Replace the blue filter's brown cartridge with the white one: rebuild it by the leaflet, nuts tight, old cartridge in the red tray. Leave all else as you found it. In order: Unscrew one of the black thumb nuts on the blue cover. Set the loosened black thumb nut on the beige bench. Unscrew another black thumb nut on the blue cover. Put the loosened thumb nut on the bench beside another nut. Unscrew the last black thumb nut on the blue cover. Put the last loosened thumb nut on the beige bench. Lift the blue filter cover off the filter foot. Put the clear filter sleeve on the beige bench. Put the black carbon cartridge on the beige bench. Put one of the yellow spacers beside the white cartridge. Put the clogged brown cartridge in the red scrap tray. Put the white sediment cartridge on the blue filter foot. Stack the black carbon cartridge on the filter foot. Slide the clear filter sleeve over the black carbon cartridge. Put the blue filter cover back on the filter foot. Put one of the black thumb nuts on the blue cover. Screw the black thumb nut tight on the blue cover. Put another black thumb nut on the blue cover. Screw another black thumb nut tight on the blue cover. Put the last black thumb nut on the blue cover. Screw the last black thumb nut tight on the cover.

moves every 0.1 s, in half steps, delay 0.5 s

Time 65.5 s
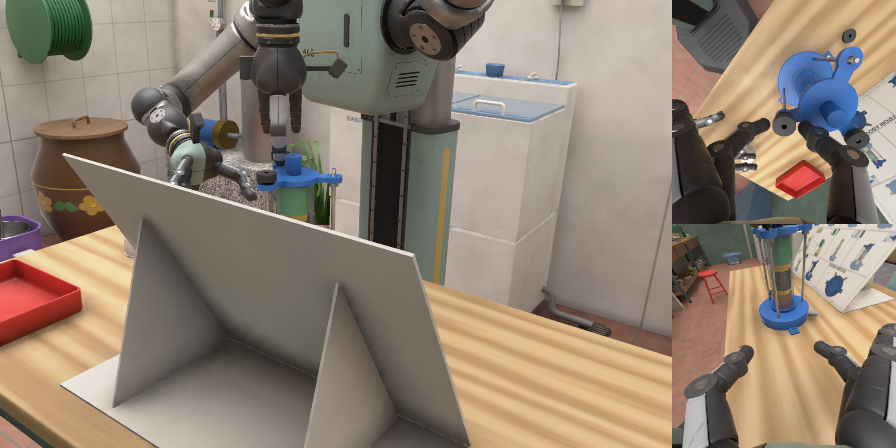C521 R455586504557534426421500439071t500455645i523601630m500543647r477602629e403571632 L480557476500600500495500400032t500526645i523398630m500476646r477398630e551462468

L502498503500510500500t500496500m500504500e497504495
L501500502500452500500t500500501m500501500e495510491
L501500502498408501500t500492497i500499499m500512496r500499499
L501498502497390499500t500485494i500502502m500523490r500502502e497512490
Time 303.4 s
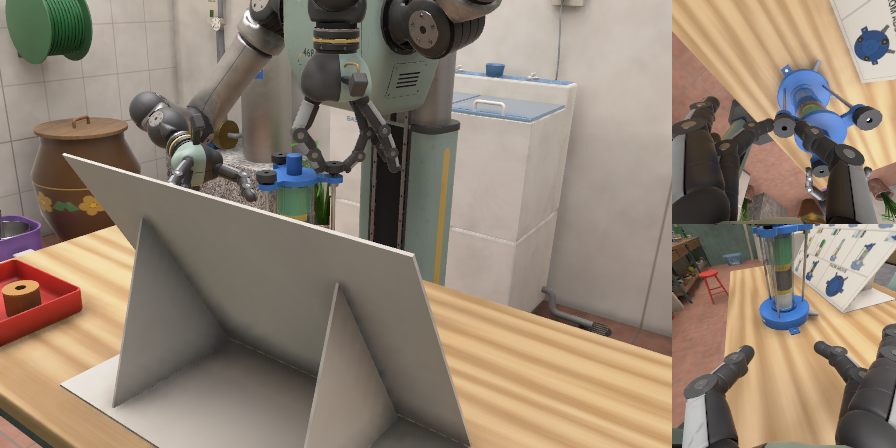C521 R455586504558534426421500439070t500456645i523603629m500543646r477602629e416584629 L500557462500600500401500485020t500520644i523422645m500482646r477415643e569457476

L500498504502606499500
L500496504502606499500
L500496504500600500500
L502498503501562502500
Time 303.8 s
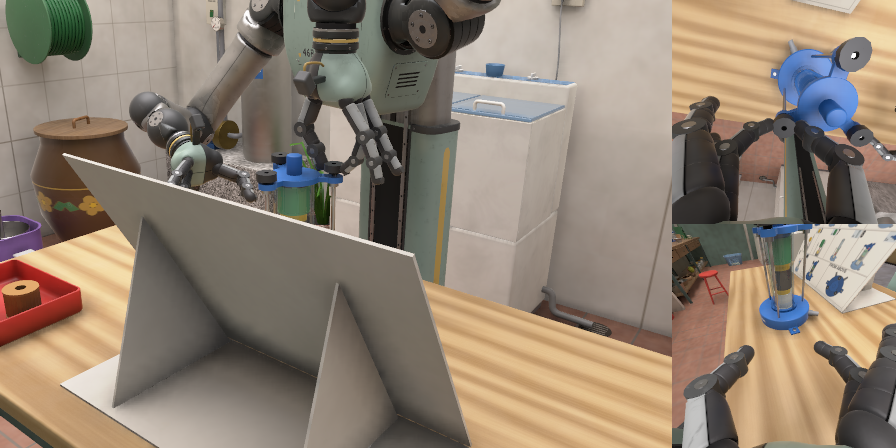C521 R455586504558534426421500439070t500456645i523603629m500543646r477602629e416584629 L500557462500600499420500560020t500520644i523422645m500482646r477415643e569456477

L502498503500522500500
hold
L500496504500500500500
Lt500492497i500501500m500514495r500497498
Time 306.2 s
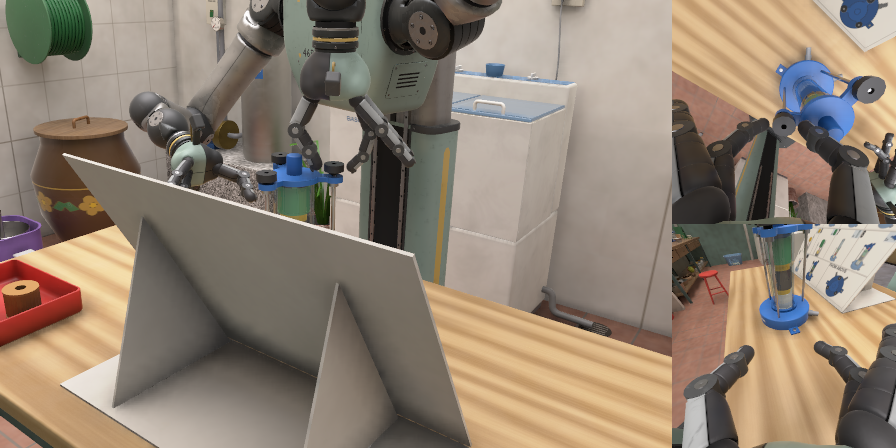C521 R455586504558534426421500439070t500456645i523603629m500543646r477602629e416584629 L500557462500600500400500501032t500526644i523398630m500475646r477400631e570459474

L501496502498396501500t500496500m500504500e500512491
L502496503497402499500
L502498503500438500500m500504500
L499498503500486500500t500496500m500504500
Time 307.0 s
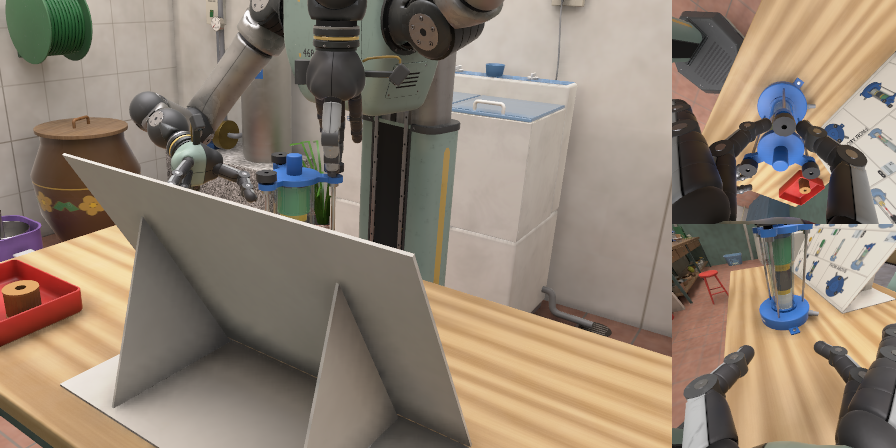C521 R455586504558534426421500439070t500456645i523603629m500543646r477602629e416584629 L500557462500600499494499400026t500523644i523399631m500478646r477397629e571464471

L501498502500604500500i500507505m500528486r500507505
L501498502500606500500t500479491i500505504m500529486r500506505
L499498503500608500500i500503502r500506505
L499498503500608500500t500480492i500501501r500507504
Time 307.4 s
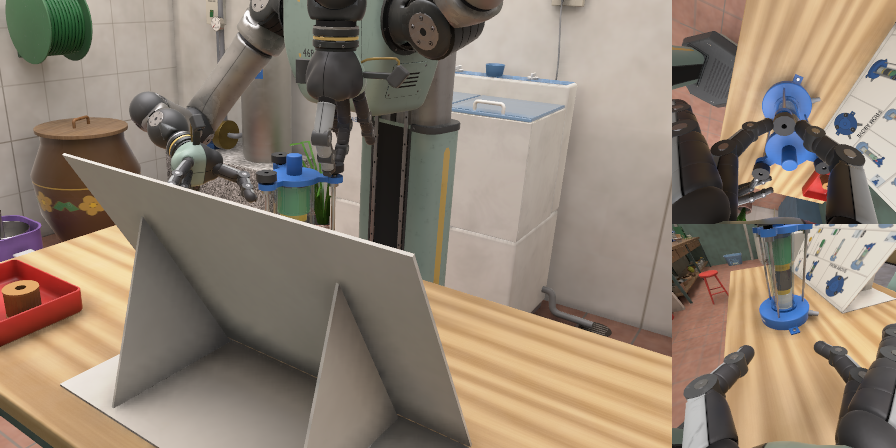C521 R455586504558534426421500439070t500456645i523603629m500543646r477602629e416584629 L500557462500600500458500409022t500522644i523399631m500481646r477398630e571463472

L501496502500606500500r500506504
L501498502500604500500i500502501m500529486r500505503e494492506
L499498503500604500500t500481492i500501501r500507504
L499496503500604500500
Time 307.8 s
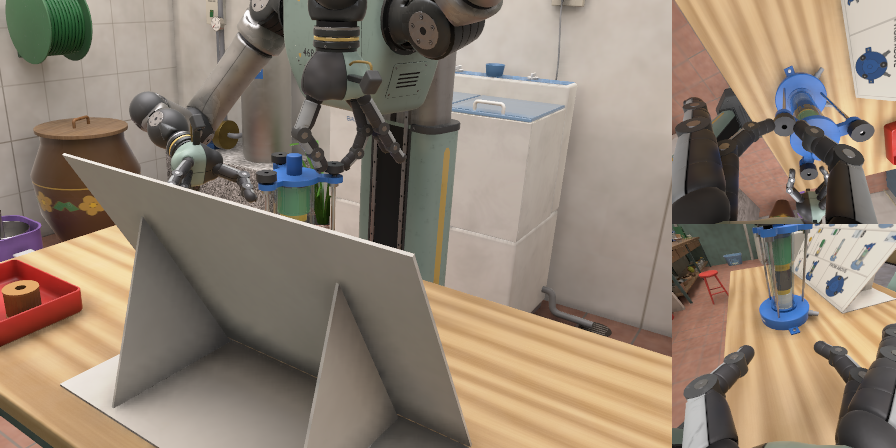C521 R455586504558534426421500439070t500456645i523603629m500543646r477602629e416584629 L500557462500600500406500466020t500520644i523410639m500483646r477405636e571461473

L499498503500606500500i500502501m500528487
L499498503500606500500t500486495i500502501m500522491
L500496504500606500500t500495499i500501500m500508498r500499499
L500498504500598500500t500501500i500498499m500501500r500498499e496494505
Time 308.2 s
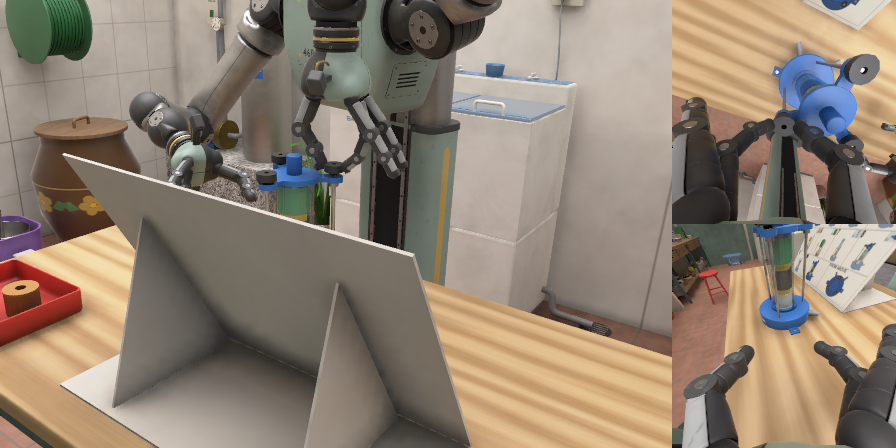C521 R455586504558534426421500439070t500456645i523603629m500543646r477602629e416584629 L500557462500600500410500543019t500520644i523411640m500482646r477412640e570458475

L501498502500562500500m500500499
L501498502500516500500m500500499r500498499
L499498503500460500500t500501499m500500499
L500498504500416500500t500503500m500498500
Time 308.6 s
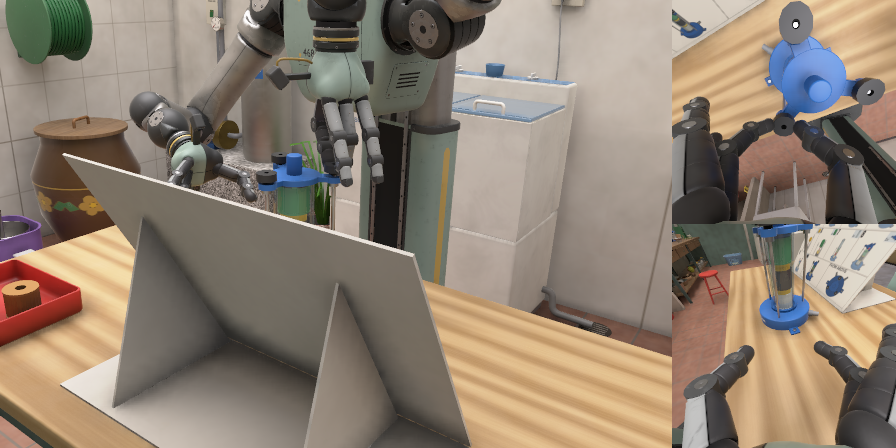C521 R455586504558534426421500439070t500456645i523603629m500543646r477602629e416584629 L500557462500600499467501594020t500520644i523413641m500482646r477418643e569455477

L502498503500396500500m500498500
L501498502500394500500t500502500m500498500
L501498502500394500500
L501500502498394501500i500496497m500499500r500495497
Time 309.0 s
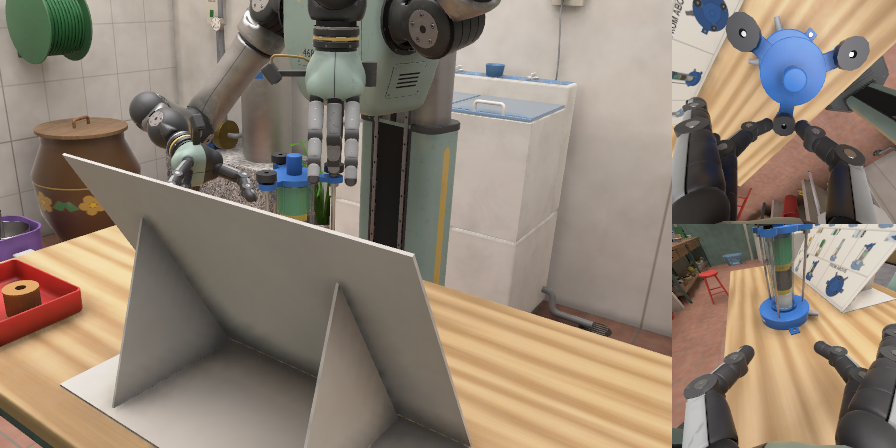C521 R455586504558534426421500439070t500456645i523603629m500543646r477602629e416584629 L500557462500600499499501600024t500522644i523411640m500480646r477416642e569455478

L501500502498394501500t500501500i500492494m500499500r500489493
L500498504500396500500m500499500r500487491
L500498504500396500500t500502501r500488491e499514487
L501498502500394500500
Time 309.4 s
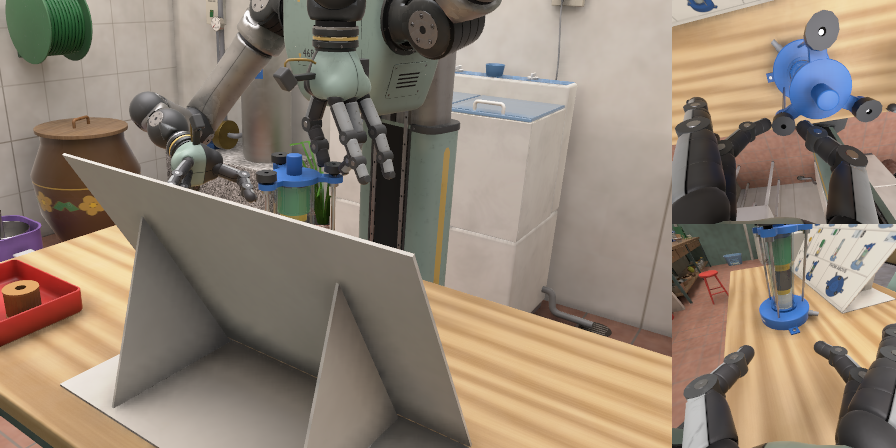C521 R455586504558534426421500439070t500456645i523603629m500543646r477602629e416584629 L500557462500600500431500572028t500524644i523411640m500477646r477415642e569457476

L501498502500394500500i500496497r500495496
L501498502499394498500i500496497m500499500r500497497
L499498503497394499500i500496497
L499498503498396501500t500498500i500494495m500501500
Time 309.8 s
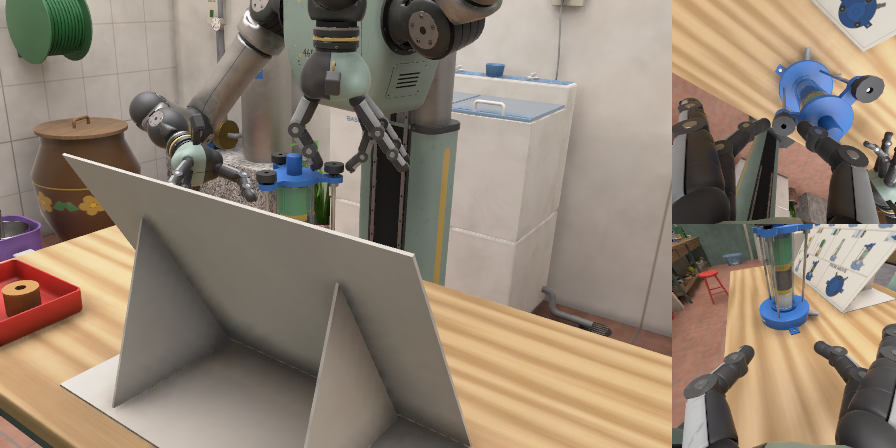C521 R455586504558534426421500439070t500456645i523603629m500543646r477602629e416584629 L500557462500600500400500501030t500525644i523406636m500476646r477405635e570459475

L501498502500394500500t500495500m500504500e500516488
L501498502500402500500t500495500
L501498502500438500500t500495500m500504500
L502498503500484500500t500496500m500504500
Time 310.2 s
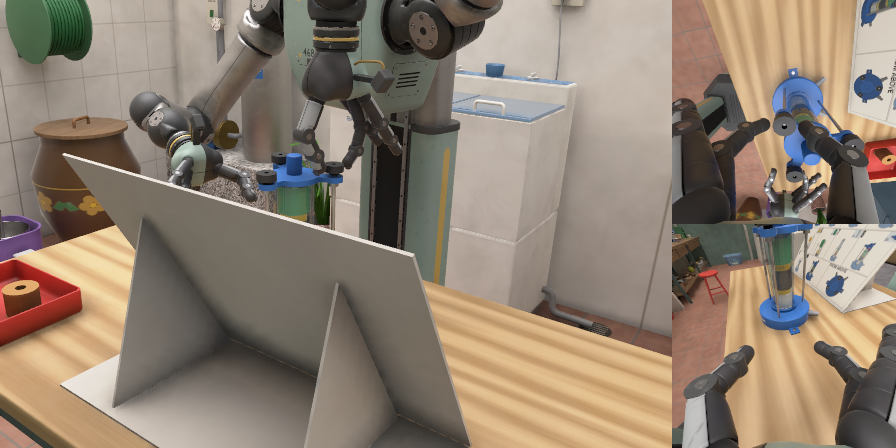C521 R455586504558534426421500439070t500456645i523603629m500543646r477602629e416584629 L500557462500600500429500430032t500526645i523402634m500476646r477398630e571461473

L502498503500540500500t500496499m500505499
L500498504500584500500t500489496i500502502m500516494r500503503
L500498504500602500500t500481492i500505504m500527488r500505504
L501498502500606500500t500480491i500508507m500527487r500506505
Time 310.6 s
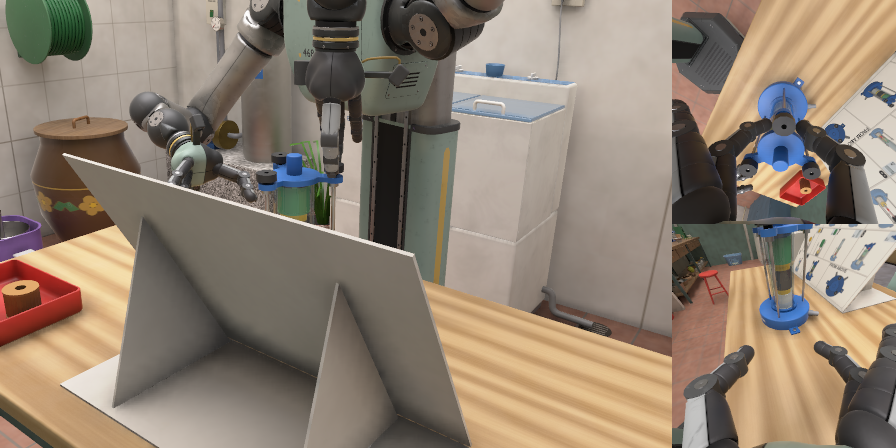C521 R455586504558534426421500439070t500456645i523603629m500543646r477602629e416584629 L500557462500600500494500400026t500523645i523398630m500479646r477398629e571464471

L501498502500606500500t500479491m500527487r500506505
L499496503500606500500t500480492i500506505r500506505e495494503
L500496504500606500500i500507505r500507505
L501498502500606500500i500505503m500528487r500507504
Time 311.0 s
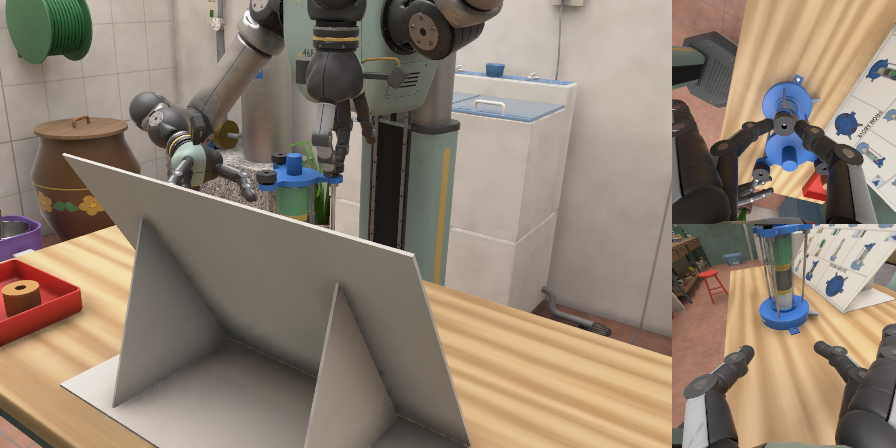C521 R455586504558534426421500439070t500456645i523603629m500543646r477602629e416584629 L500557462500600500458500409021t500521645i523399631m500482646r477399630e571463471

L502496503500608500500i500503502r500507504
L502496503500606500500m500527487r500507504
L499498503500604500500m500527488r500507504
L501498502500606500500t500481492r500507504
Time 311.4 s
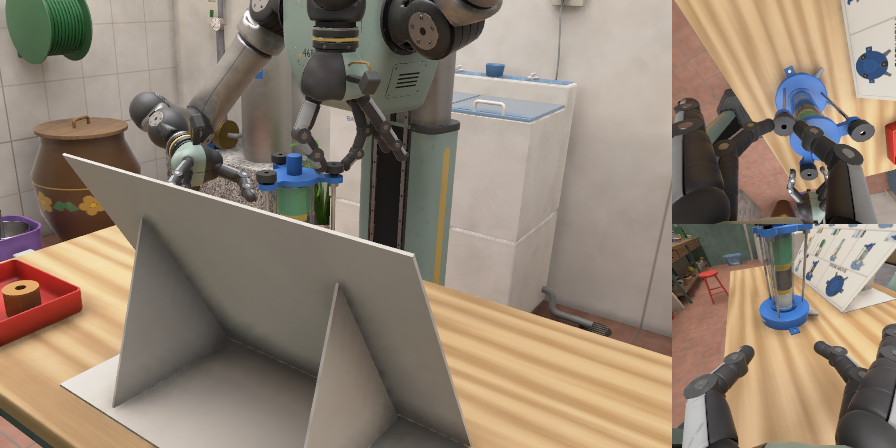C521 R455586504558534426421500439070t500456645i523603629m500543646r477602629e416584629 L500557462500600500406500466020t500520644i523406637m500482646r477406636e571461473

L502496503500606500500r500507503
L501498502500606500500t500486495i500498499m500520492r500504502e496492505
L501498502502606499500t500495499i500499500m500507498r500499499
L501496502502598499500t500501500m500500501r500496498
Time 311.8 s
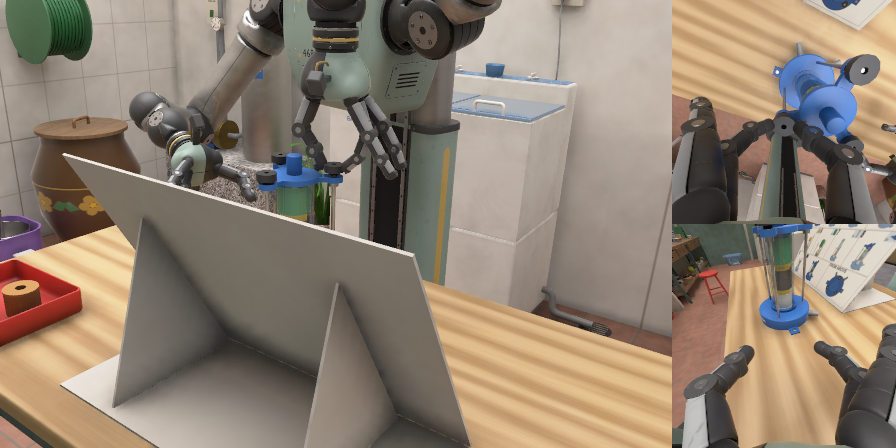C521 R455586504558534426421500439070t500456645i523603629m500543646r477602629e416584629 L500557462500600500410500543020t500520644i523414642m500482646r477414641e570458475

L499498503500562500500i500501501m500499500r500496498
L500498504501524502500t500500499
L502498503t500500499m500500499
L501498502500500500500t500503499i500498499m500498499r500498499
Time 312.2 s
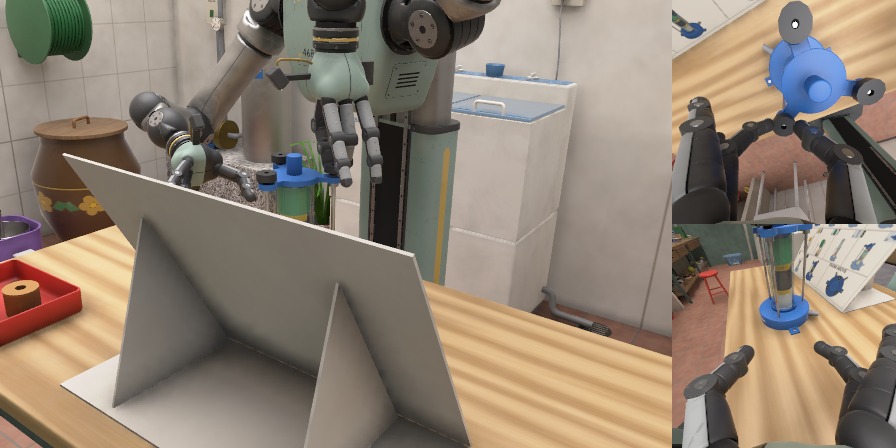C521 R455586504558534426421500439070t500456645i523603629m500543646r477602629e416584629 L500557462500600499467501594020t500520644i523413641m500482646r477421644e569456477

Lt500504500m500497499
L499498503500492500500t500504500
L501498502500456500500i500495497r500493496
L502498503498416501500i500490493m500499501r500488492
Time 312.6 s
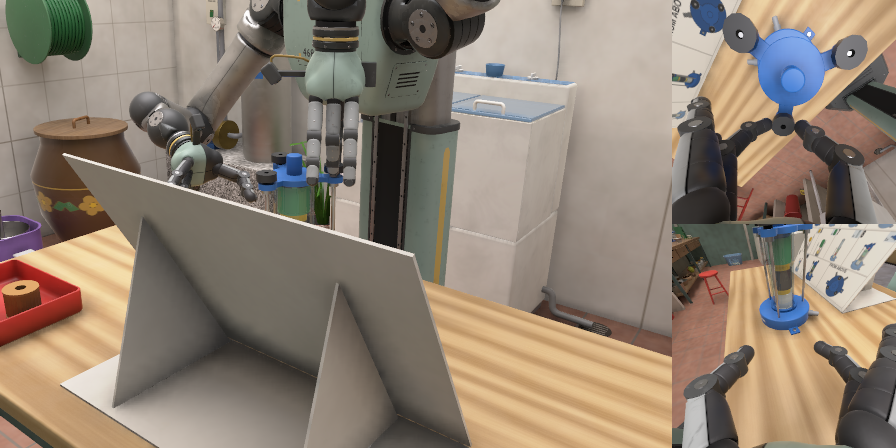C521 R455586504558534426421500439070t500456645i523603629m500543646r477602629e416584629 L500557462500600500505500600025t500521645i523414642m500479647r477417642e568454478

L502498503498398501500i500492494r500486491
L501498502500394500500i500494495r500489492
L501498502500394500500i500493494r500493494e499516487
L499500503500394500500i500493494r500496497
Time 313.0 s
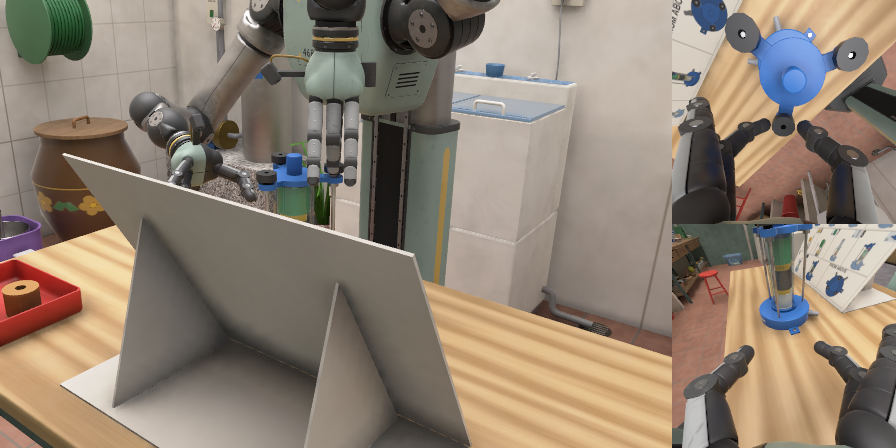C521 R455586504558534426421500439070t500456645i523603629m500543646r477602629e416584629 L500557462500600500498500600030t500525644i523413641m500476646r477416642e568454478

L501500502500396500500
L501498502499396498500r500498499
L499498503497394499500
L499498503498394501500
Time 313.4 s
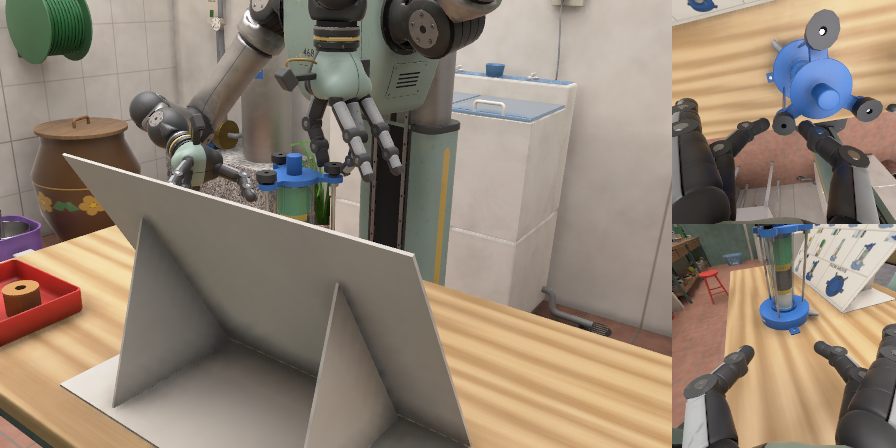C521 R455586504558534426421500439070t500456645i523603629m500543646r477602629e416584629 L500557462500600500430500572032t500526644i523404635m500476647r477401632e569456476

L502498503500396500500e502516487
L502498503500394500500
L499498503500394500500
L501498502498396501500t500500501m500502500
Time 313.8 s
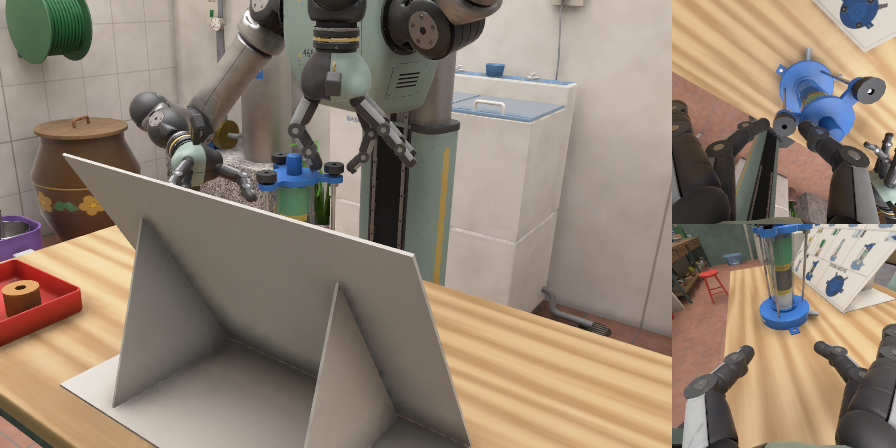C521 R455586504558534426421500439070t500456645i523603629m500543646r477602629e416584629 L500557462500600500400500501032t500526644i523398630m500476647r477398629e570459474

L501498502498396501500t500496501m500505500
L501498502500402500500
L501498502500438500500t500495500m500505500
L499498503500484500500m500501500
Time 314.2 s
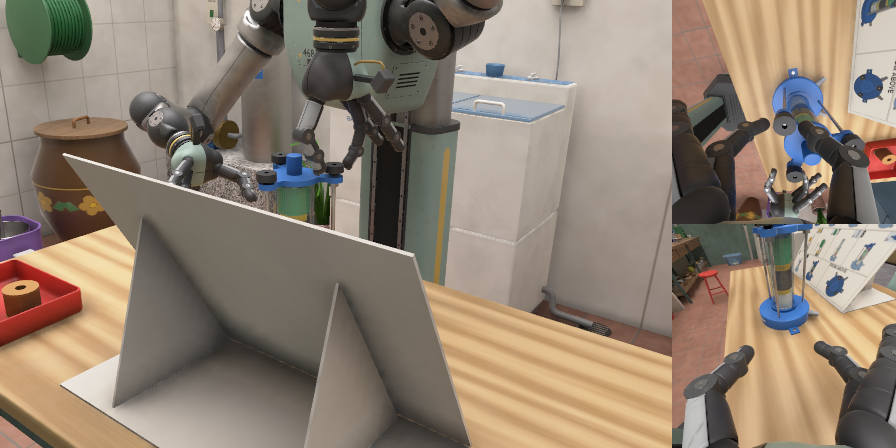C521 R455586504558534426421500439070t500456645i523603629m500543646r477602629e416584629 L500557462500600500429500429032t500526644i523398630m500476647r477398629e571462472

L499498503500540500500t500494498i500501501m500509497r500501501
L499498503500584500500t500487495i500506505m500521491r500504503e494496501
L500498504500604500500t500480491m500531485r500506505
L501498502500606500500i500506505r500506505
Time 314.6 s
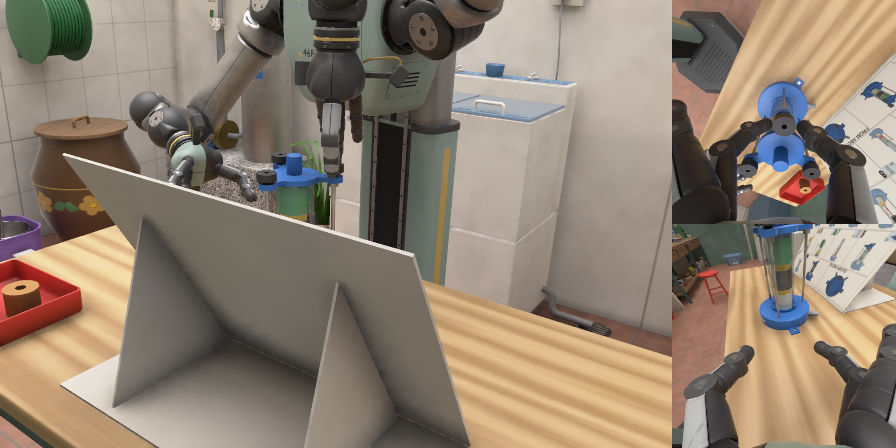C521 R455586504558534426421500439070t500456645i523603629m500543646r477602629e416584629 L500557462500600500494500400026t500523645i523398630m500479647r477398629e572464471

L501496502500606500500t500480492i500506505r500506505
L499496503500604500500i500507505r500506505
L499496503500604500500i500507505m500530486r500507505
L499496503500606500500e496492505
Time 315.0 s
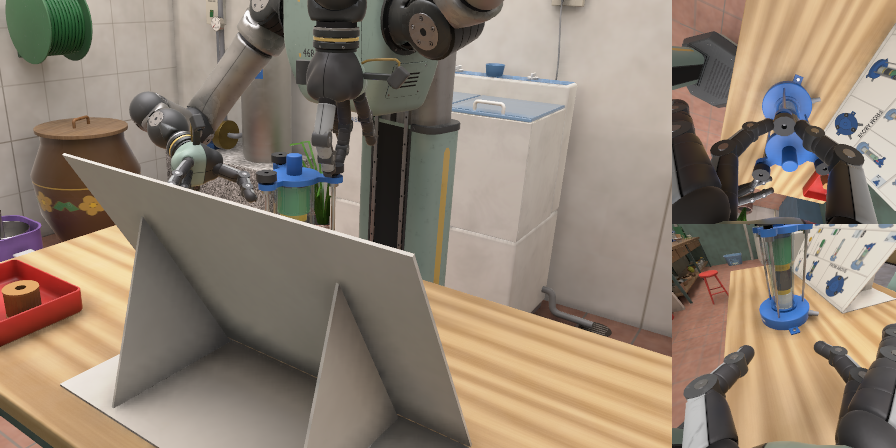C521 R455586504558534426421500439070t500456645i523603629m500543646r477602629e416584629 L500557462500600500458500409021t500521645i523401632m500482646r477400631e571463471

L500496504500608500500i500505503
L500498504500606500500m500530486r500504502
L502496503500606500500
L502496503500606500500t500482493i500504502m500528487r500504502
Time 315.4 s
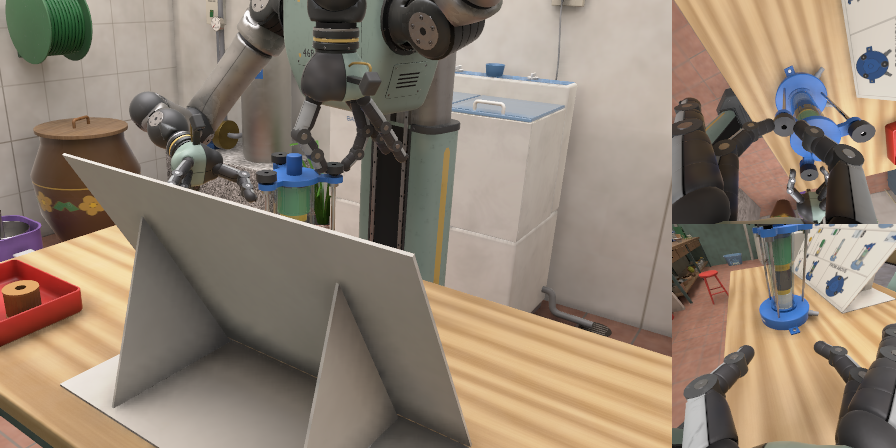C521 R455586504558534426421500439070t500456645i523603629m500543646r477602629e416584629 L500557462500600500406500466020t500520644i523408638m500482646r477407637e571461473

L499498503500606500500i500504502r500505503
L500496504501606502500t500486495i500502501m500521491r500504502
L500496504501606502500t500495499i500499499m500508498r500499500e496492505
L499496503500598500500t500501500i500497499m500501500r500497498
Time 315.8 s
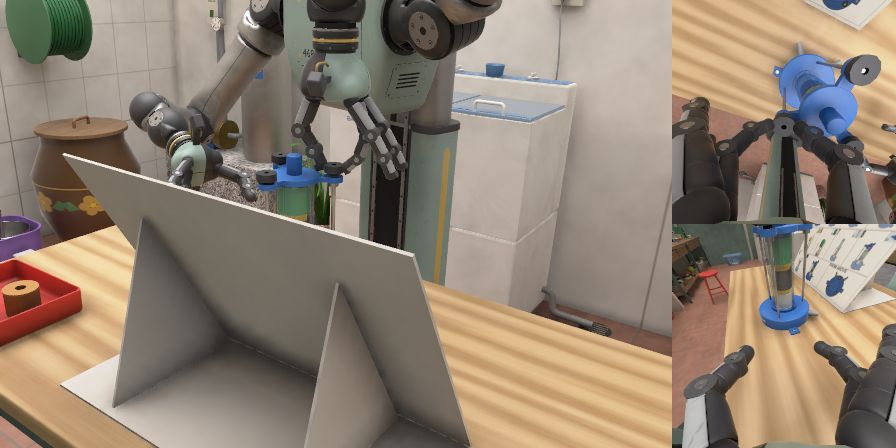C521 R455586504558534426421500439070t500456645i523603629m500543646r477602629e416584629 L500557462500600500410500543020t500520644i523414641m500482646r477413641e570459475

L500498504500562500500m500500499
L502498503500516500500t500501499m500500499
L501498502500460500500m500500499
L501498502500416500500t500503500i500499499m500499500
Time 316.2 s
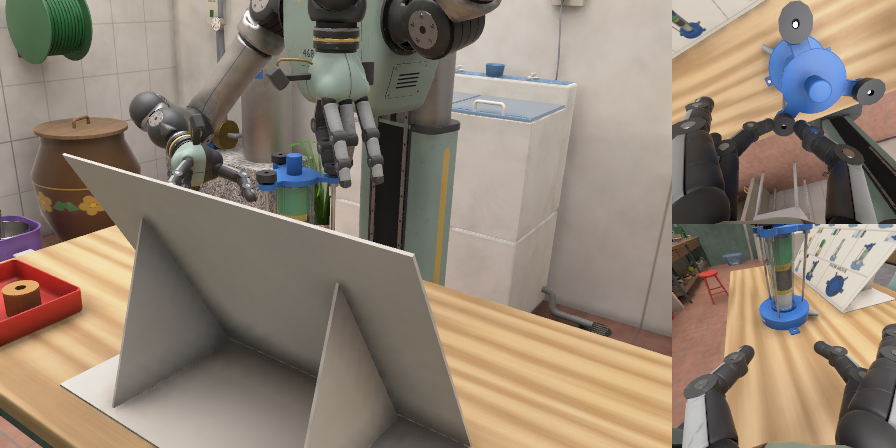C521 R455586504558534426421500439070t500456645i523603629m500543646r477602629e416584629 L500557462500600500468500595020t500520644i523417643m500482646r477417643e569456477

L501498502500396500500t500504500m500498500
L501498502500394500500t500503500i500499499
L499498503500394500500t500501500i500501500e502516487
L499498503498394501500i500496497m500498500r500495497
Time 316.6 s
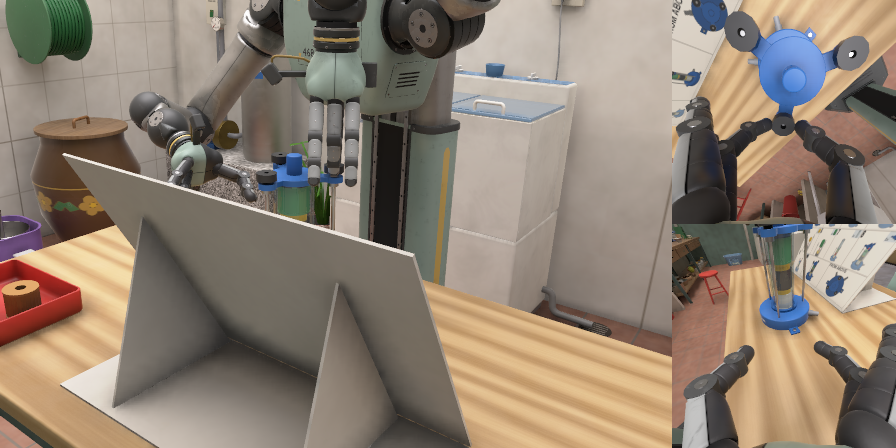C521 R455586504558534426421500439070t500456645i523603629m500543646r477602629e416584629 L500557462500600499499501600025t500522644i523413642m500479646r477414641e569454478

L501498502499394498500t500501500i500490493r500489493
L502498503499394498500i500488491r500488491
L502498503500394500500i500489492r500489492
L499498503498394501500i500493494r500493494
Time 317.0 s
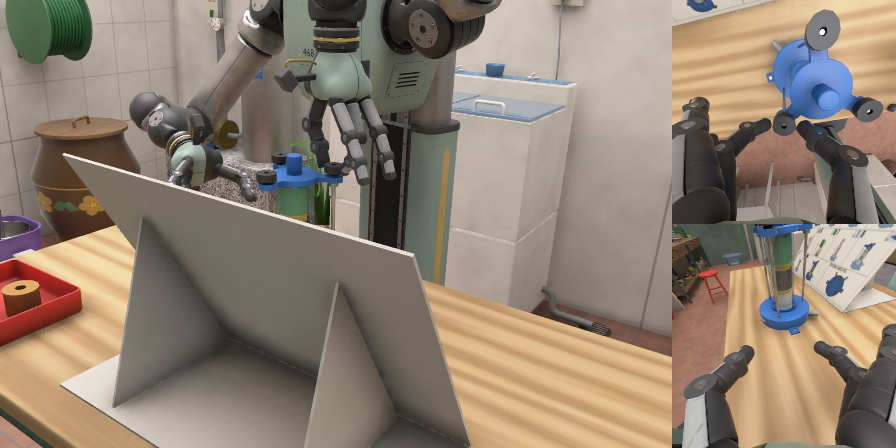C521 R455586504558534426421500439070t500456645i523603629m500543646r477602629e416584629 L500557462500600500431500572029t500525644i523413641m500478646r477414641e569457476

L501498502498396501500i500495496e498516488
L501498502500396500500r500499499
L499500503500394500500i500497497
L501498502500396500500i500498498m500501500
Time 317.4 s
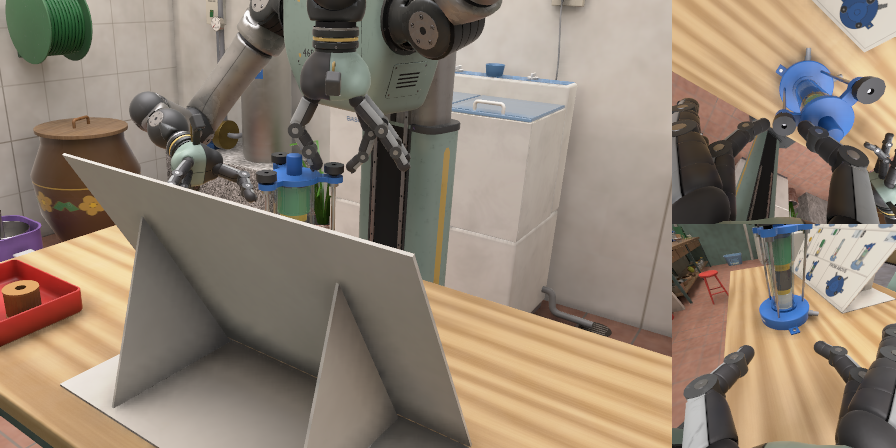C521 R455586504558534426421500439070t500456645i523603629m500543646r477602629e416584629 L500557462500600500400500501031t500525644i523404634m500476646r477404635e570459474

L500498504498396501500t500496500m500504500r500497497
L502498503498400501500
L501498502500438500500m500504500
L501498502502486499500t500496500m500504500
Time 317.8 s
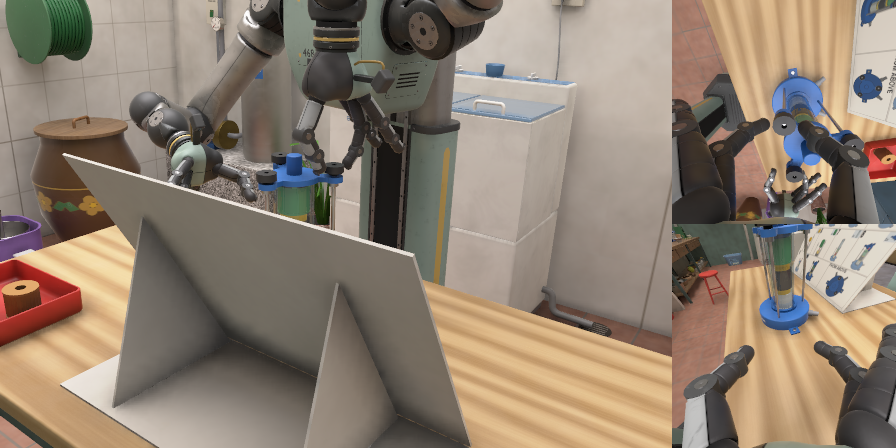C521 R455586504558534426421500439070t500456645i523603629m500543646r477602629e416584629 L500557462500600500429500429032t500526644i523399631m500476646r477401632e571462472

L499498503499540498500m500504500
L499498503500584500500m500505499e494496501
L502498503500604500500t500490497i500501500m500517494r500499499
L501500502500604500500t500482493i500504503m500527487r500502502
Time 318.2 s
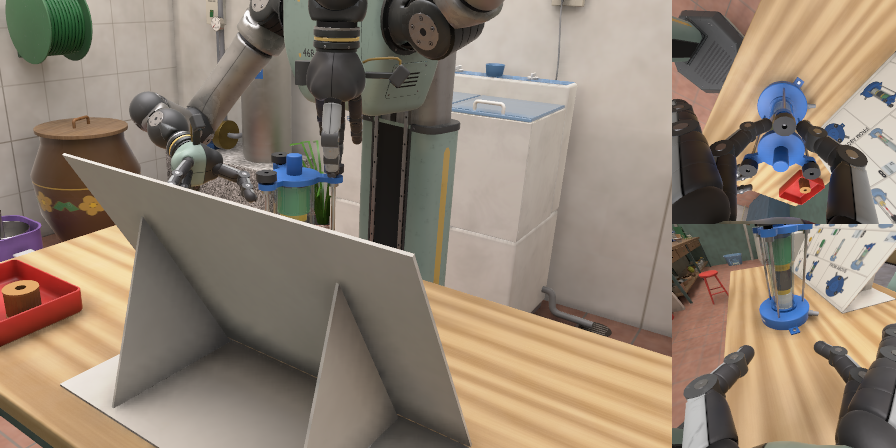C521 R455586504558534426421500439070t500456645i523603629m500543646r477602629e416584629 L500557462499600499494499400026t500523644i523400631m500479646r477401632e572464471

L499500503500606500500t500480491i500506505m500530485r500505504
L499498503500606500500t500479491i500505504m500530485r500506505
L499498503500606500500t500480492i500504503r500506504
L499498503500606500500r500505503e495494503
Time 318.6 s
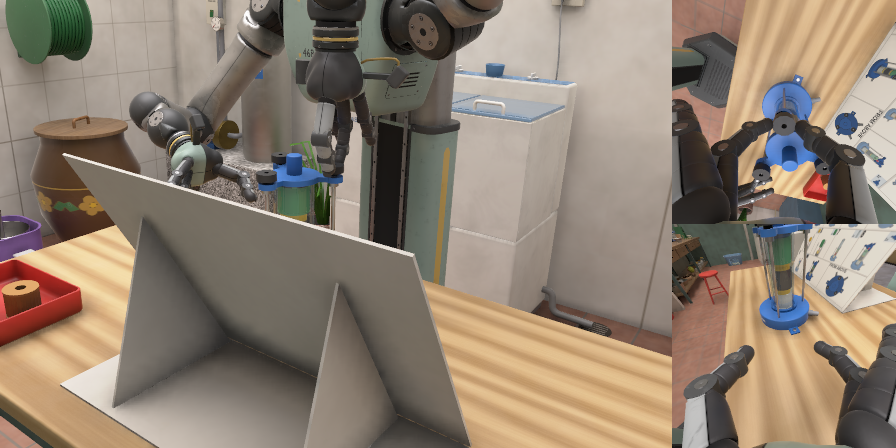C521 R455586504558534426421500439070t500456645i523603629m500543646r477602629e416584629 L500557462500600500458500409024t500522645i523400631m500480647r477401632e571463471

L502496503500606500500i500503502r500503502
L502498503500606500500
L500498504500604500500
L500496504500606500500
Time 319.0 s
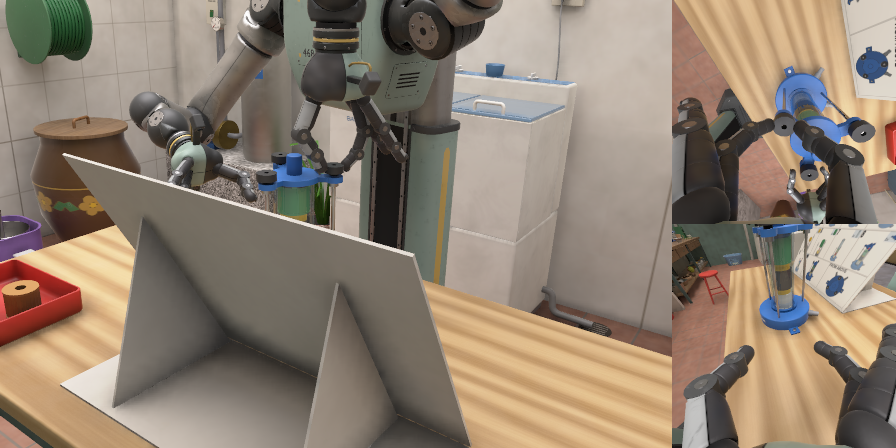C521 R455586504558534426421500439070t500456645i523603629m500543646r477602629e416584629 L500557462500600500406500466020t500520644i523407637m500482646r477406637e571461473

L499498503502606499500i500502501r500498498
L499498503502606499500t500485494i500501501m500523490r500498499
L500498504500606500500t500495499m500508498r500499500
L502498503501598502500t500501500i500499499m500500501e498494505
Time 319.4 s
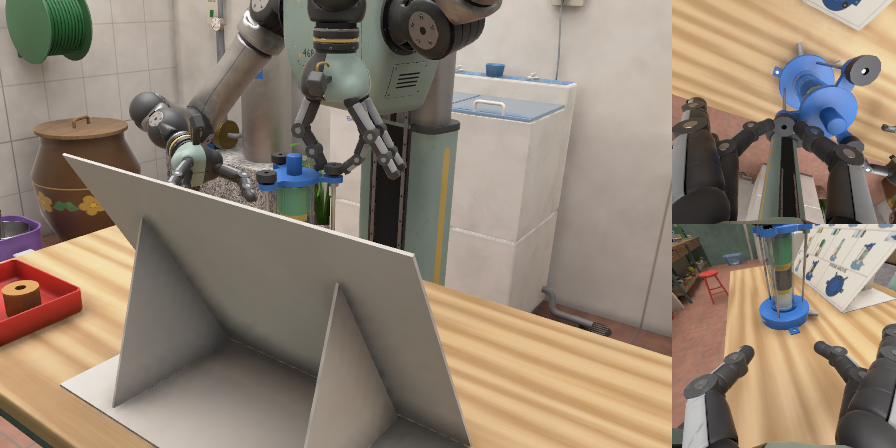C521 R455586504558534426421500439070t500456645i523603629m500543646r477602629e416584629 L500557462500600499410500543020t500520644i523411640m500482646r477414642e570459475

L501498502501562502500m500500499
L501498502500522500500m500500499
Lt500501499m500500499
Lt500503500i500498499m500498500r500499500
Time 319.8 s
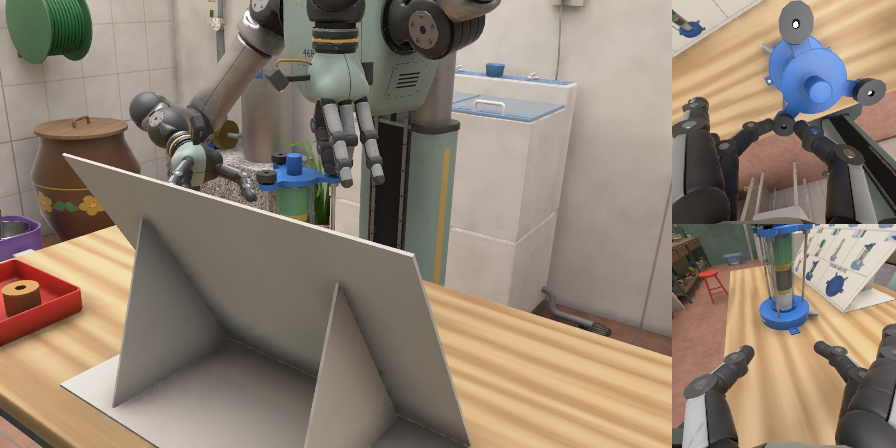C521 R455586504558534426421500439070t500456645i523603629m500543646r477602629e416584629 L500557462501600500468500595020t500520644i523412640m500482646r477414642e568456477

L501498502500492500500m500497500
L501498502500456500500t500503500
L502498503500418500500t500501500i500497498r500496497
L499498503498398501500t500501500i500493494r500494496
